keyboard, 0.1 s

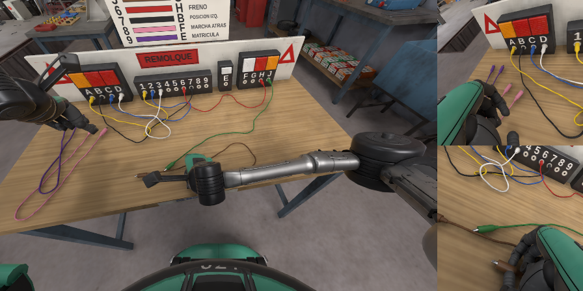R -92 448 218, -25 97 -2, -12 -1 99, 0, tips 18 35 105, 19 56 107, 6 44 69, -10 40 61, -21 39 55. L -355 312 309, 16 97 19, 77 0 -64, 13, tips 17 -27 107, 17 -66 108, 6 -44 74, -10 -40 66, -21 -39 60. Base. Head 0 46. Camera 451, 0 79 61, 100 0 0

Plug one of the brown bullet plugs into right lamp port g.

R> d1 r8 x1 middle 0 0 -1 ring 0 0 -1 little -1 0 -1
